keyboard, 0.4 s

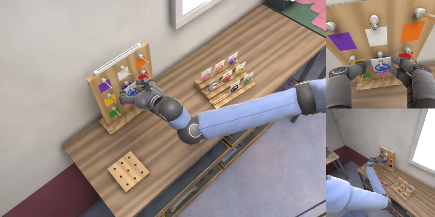R -164 865 662, -57 47 68, 81 17 56, 49, tips 0 -37 177, 15 37 178, -15 34 178. Base. Camera 1069, -4 83 55, 100 5 0

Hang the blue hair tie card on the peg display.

> z6 thumb 0 -5 1 index 0 7 1 middle 0 3 0
